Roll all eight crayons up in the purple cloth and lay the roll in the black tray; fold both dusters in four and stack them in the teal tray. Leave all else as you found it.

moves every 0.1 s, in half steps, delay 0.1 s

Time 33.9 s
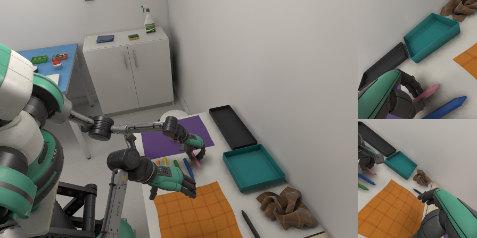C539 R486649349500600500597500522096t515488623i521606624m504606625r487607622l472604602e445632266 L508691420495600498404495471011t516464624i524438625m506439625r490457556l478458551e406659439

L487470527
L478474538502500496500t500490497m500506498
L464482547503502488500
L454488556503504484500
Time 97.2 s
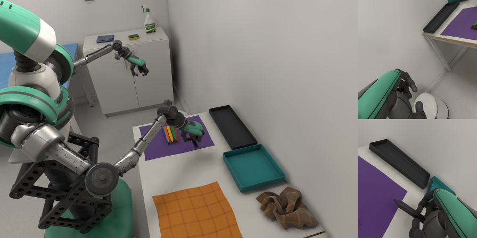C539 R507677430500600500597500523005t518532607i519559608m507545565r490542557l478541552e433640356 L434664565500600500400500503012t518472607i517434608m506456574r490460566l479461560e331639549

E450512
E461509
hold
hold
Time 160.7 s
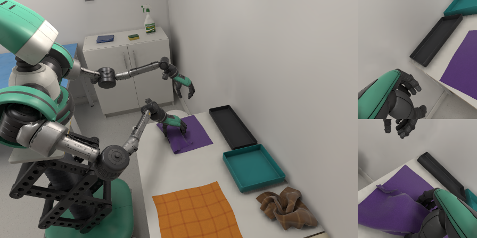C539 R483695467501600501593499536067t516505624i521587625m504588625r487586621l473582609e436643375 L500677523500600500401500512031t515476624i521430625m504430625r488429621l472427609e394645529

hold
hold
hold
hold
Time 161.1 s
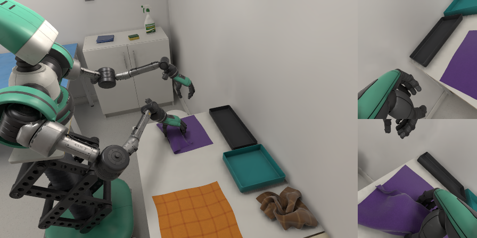C539 R483695467501600501593499536067t516505624i521587625m504588625r487586621l473582609e436643375 L500677523500600500401500512031t515476624i521430625m504430625r488429621l472427609e394645529

hold
hold
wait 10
Rt500516500i500491500m500494500r500499500l500502500
Rt500507500i500498500m500499500r500503500l500506500
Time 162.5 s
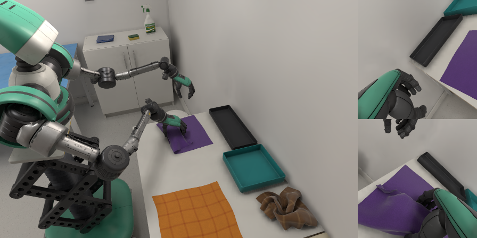C539 R483695467501600501593499536067t516505624i521587625m504588625r487586621l473582609e436643375 L500677523500600500401500512031t515476624i521430625m504430625r488429621l472427609e394645529

Rt499497500i500505500m500505500r500508500l500512498
Rt499495500i500507500m500506500r500508500l501508498
Rt499494500i500507500m500505500r500506500l500505498
Rt500496500i500503500l500503499
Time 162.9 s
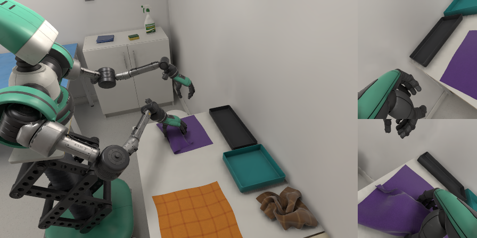C539 R483695467501600501593499536072t515504624i521590625m504591625r487591622l472592608e436644375 L500677523500600500401500512031t515476624i521430625m504430625r488429621l472427609e394645529

Rl500502500
Rl500501500
R500490500
R500478500
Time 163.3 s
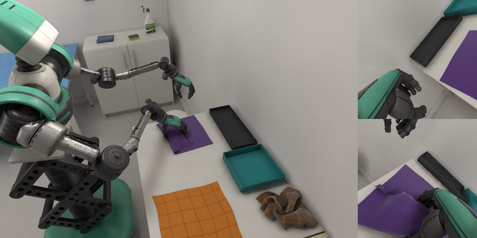C539 R483696467500600501593499536081t515499624i521595625m504595625r487595622l473595607e436643375 L500677523500600500401500512031t515476624i521430625m504430625r488429621l472427609e394645529

R500470500t500501500
R498468500
R498468500e511484498
R500470500
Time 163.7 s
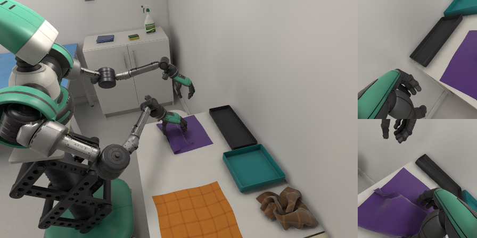C539 R483690467501600501593499536080t515499624i521595625m504595625r487595622l472595607e437642375 L500677523500600500401500512031t515476624i521430625m504430625r488429621l472427609e394645529

R500478500
hold
hold
R502498499i500499500m500499500r500499500 L500500498500502498500
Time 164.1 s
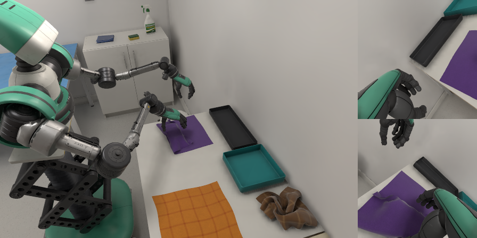C539 R483685467500600501593499536080t515500624i521595625m504595625r487595622l472595607e438640375 L500677523500600500401500512031t515476624i521430625m504430625r488429621l472427609e394645529

R514490493500490500500t500506500i500494500m500494500r500494500l500495502 L504502493500510498500
R526484488500478500500t500512500i500488500m500488500r500488500l500489502 L508504485500520500500
R532480487500474500500t500512500i500488500m500488500r500488500l500489502 L511504480500524500500
R532480487500474500500t500511500i500488500m500488500r500488500l500489500 L511502478500526500500
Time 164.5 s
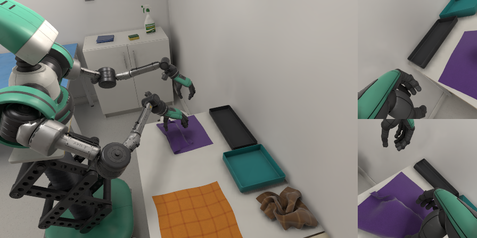C539 R485684466501600500591499541073t515503624i521591625m504591625r487591622l472592608e439638373 L501677522500600500402500517031t515476624i521430625m504430625r488429621l472427609e395645528

R532482485500474500500t500510500i500488500m500488500r500488500l500489500 L511502480500526500500
R532486487500474500500t500510500i500490500m500489500r500490500l500495500 L511504480498526500500
R534490487500472500500t500508500i500495500m500495500r500495500l500495500 L511504480498526500500
R536496488500468500500t500503500i500497500m500497500r500497500l500497500 L511504480500524500500
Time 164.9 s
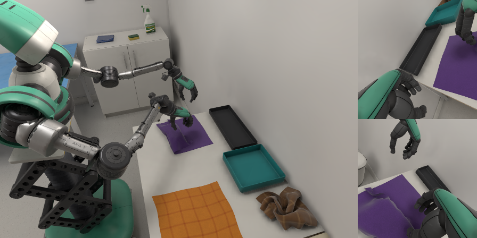C539 R493680463500600500579500561040t515519625i521573625m504573625r487573622l473576609e440634369 L503678517500600500408500538031t515476624i521430625m504430625r488429621l472427609e399642526

R538500488500466500500t500499500i500499500r500499500 L511504478500524500500
R540500489500466500500t500504499i500496500m500497500 L511504480500524500500
R540500489502466500500t500502500i500499500m501500500 L511504480500526500500
R538502488502466500500 L511504480500526500500
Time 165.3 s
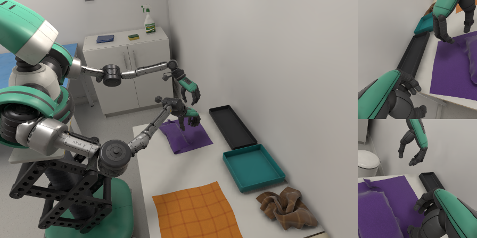C539 R502680460500600500562500579033t515522624i521570625m504570625r487571622l472573609e442631370 L506679513500600500416500555031t515476624i521430625m504430625r488429621l472427609e404639523

R540502489500466500500i500502500m500501500 L511504480500524500500
R539502491500464498500i500501500 L509504480500524500500
R540500489500464498500 L511504480500526500500
R540500489499466498500 L511504480500526500500
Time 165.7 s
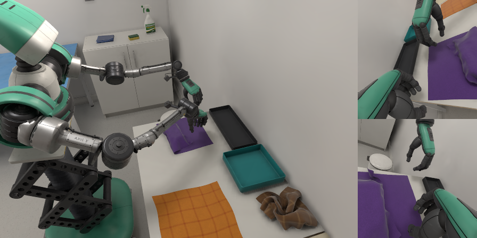C539 R510681458499600500539500592032t515524625i521570625m504570625r487571622l472573609e444629376 L508680508500600500429500570031t515476624i521430625m504430625r488429621l472427609e410633518

R537500490498470500500 L510502482500522500500
R535500490500472500500 L507502487500516500500
R522502493500478498500 L502500492500508500500
hold
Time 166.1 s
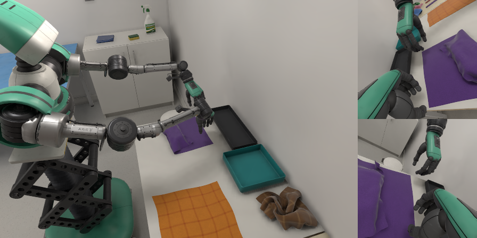C539 R517681456499600500519500598032t515524625i521570625m504570625r487571622l472573609e446623392 L511681505500600500440500580031t515476624i521430625m504430625r488429621l472427609e419620509

Le503492497
hold
R500500498500500500500
R500500498
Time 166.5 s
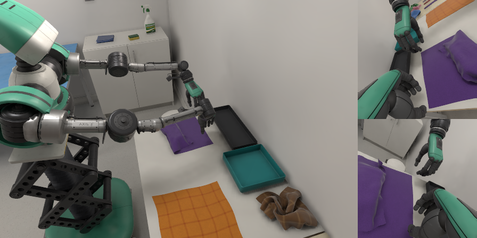C539 R519681456500600500512500599032t515524625i521570625m504570625r487571622l472573609e445621396 L511681505500600500442500581031t515476624i521430625m504430625r488429621l472427609e420617508

hold
hold
hold
Le497508505
hold
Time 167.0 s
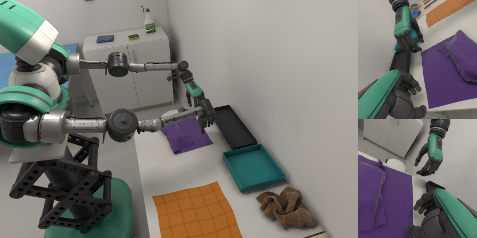C539 R519681455500600500512500599032t515524625i521570625m504570625r487571622l472573609e445621396 L511681505500600500442500581031t515476624i521430625m504430625r488429621l472427609e420617508

hold
L498498500
hold
R500498500
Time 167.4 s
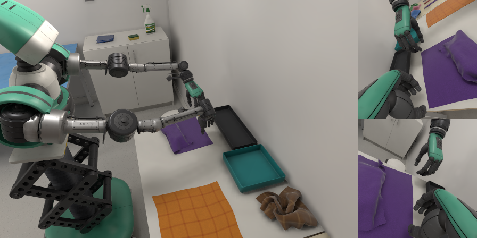C539 R519681455500600500512500599032t515524625i521570625m504570625r487571622l472573609e445621396 L510681505500600500442500581031t515476624i521430625m504430625r488429621l472427609e419619509

L500496500e496514507
R500496500e505508489 Le493528513
Re509516480 L500498502e492540519
Re510522474 Le491546522
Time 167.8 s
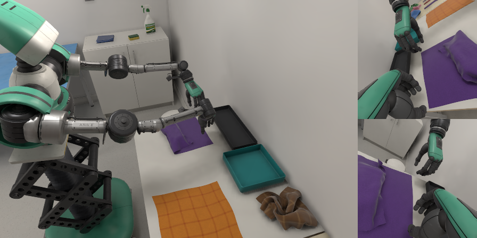C539 R519681455500600500512500599032t515524625i521570625m504570625r487571622l472573609e446622395 L510681505500600500442500581031t515476624i521430625m504430625r488429621l472427609e418622510

Re511528472 L500498500e493550523
Re513530470 L500496500e494550523
Re515534471 L500496500e496552524
R498496500e515536473 Le500550525
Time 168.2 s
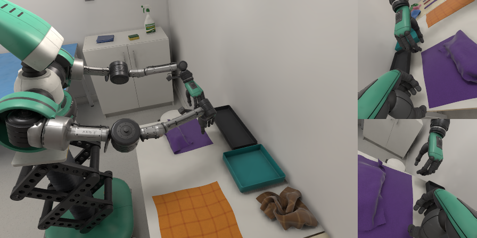C539 R519681455500600500512500599032t515524625i521570625m504570625r487571622l472573609e448628389 L510681505500600500442500581031t515476624i521430625m504430625r488429621l472427609e417633515

Re517536473 L501496502e501552523
R500496500e518536476 Le504554519
Re520538478 L500496502500500500500e506554520
Re519538480 Le508550520
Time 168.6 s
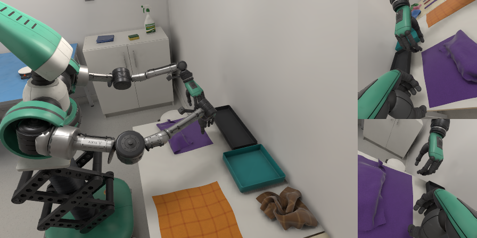C539 R519681455500600500512500599032t515524625i521570625m504570625r487571622l472573609e452636383 L510681505500600500442500581031t515476624i521430625m504430625r488429621l472427609e417644520

Re519538482 Le510548519
Re520538486 Le513548515
Re520538486 Le513546515
Re519536488 Le515544516
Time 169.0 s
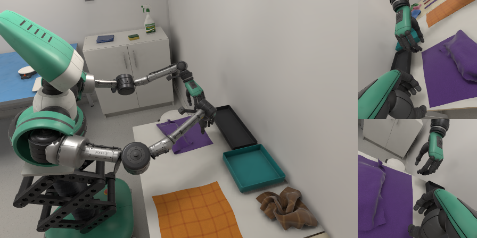C539 R519681455500600500512500599032t515524625i521570625m504570625r487571622l472573609e456644378 L510680505500600500442500581031t515476624i521430625m504430625r488429621l472427609e419656524

R498500500e519534490 L500498500e516542512
Re518532494 Le516536510
Re515528495 L500500500e514530510
R500500500e513522497 Le513526507
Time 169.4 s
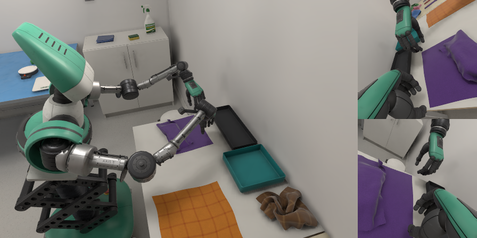C539 R519681456500600500512500599032t515524625i521570625m504570625r487571622l472573609e460652376 L510680505500600500442500581031t515476624i521430625m504430625r488429621l472427609e422665527

Re511518498 Le509522504
Re508516500 L500500500e507516504
R500502500 L500502500e505512503
L500502500
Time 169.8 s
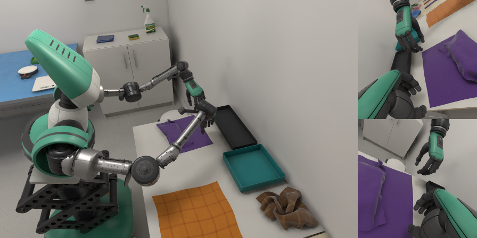C539 R519681455500600500512499599032t515524625i521570625m504570625r487571622l472573609e463657375 L510681505500600500442500581031t515476624i521430625m504430625r488429621l472427609e424670529

hold
R498500500
hold
hold
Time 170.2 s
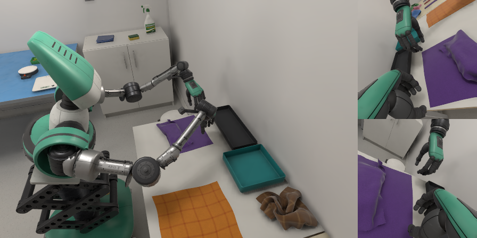C539 R519681455500600501512499599032t515524625i521570625m504570625r487571622l472573609e463657375 L510680505500600500442500581031t515476624i521430625m504430625r488429621l472427609e425670529

hold
E500490
E500466
E500439
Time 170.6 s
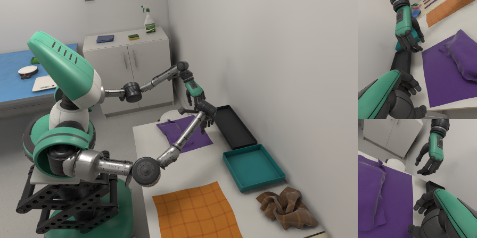C539 R519681456500600500512499599032t515524625i521570625m504570625r487571622l472573609e463657375 L510681505500600500442500581031t515476624i521430625m504430625r488429621l472427609e425670529

E500425
E500433
hold
hold
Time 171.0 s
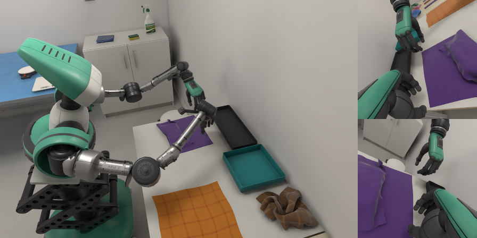C539 R519681455500600500512499599032t515524625i521570625m504570625r487571622l472573609e463657375 L510681505500600500442500581031t515476624i521430625m504430625r488429621l472427609e425670529

hold
hold
hold
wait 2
R509510498500492500500 L501510496500502500500
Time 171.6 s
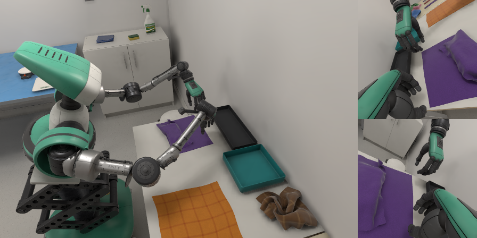C539 R519681456500600500512500599032t515524625i521570625m504570625r487571622l472573609e463657375 L510681505500600500442500581031t515476624i521430625m504430625r488429621l472427609e425670529

R518518494500486500500 L504518493500506500500
R522522495500484500500 L506524491500508500500
R522522495498482500500 L506522493500508500500
R520522494498482500500 L504522491500508500500
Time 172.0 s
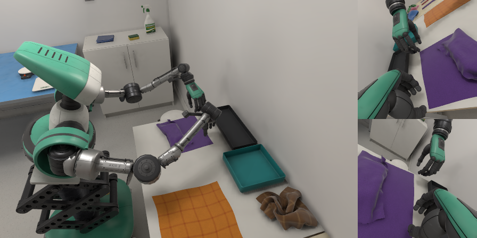C539 R522684455500600500505500600032t515524625i521570625m504570625r487571622l472573609e463657379 L511683504500600500444500583031t515476624i521430625m504430625r488429621l472427609e425671528

R522522495500484500500 L504522491500508500500
R524520493500484500500 L504522491500510500500
R522518495500484500500 L506520493500508500500
R511512496500490500500 L503512495
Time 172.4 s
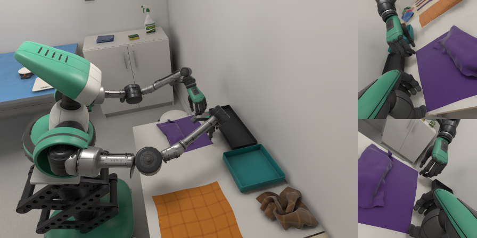C539 R528689453499600500490500600032t515524625i521570625m504570625r487571622l472573609e464655387 L512689502499600500451500587031t515476624i521430625m504430625r488429621l472427609e426671526

hold
hold
hold
R498508501 L500506500
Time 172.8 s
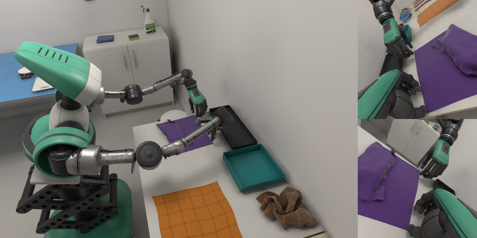C539 R529691453499600500486500599032t515524625i521570625m504570625r487571622l472573609e464654391 L513691501500600500452500588031t515476624i521430625m504430625r488429621l472427609e426672525

R497514505 L500512498
R496514507 L501514496500502500500
R496512507 L501514496
R497512503 L500512498
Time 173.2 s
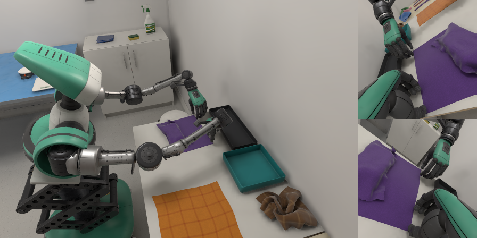C539 R528693454499600500486500599032t515524625i521570625m504570625r487571622l472573609e464655391 L513693501500600500452500588031t515476624i521430625m504430625r488429621l472427609e426672525

R498512500 L500510498
R498510500 L500510500
R498508500 L500510500
R500504500
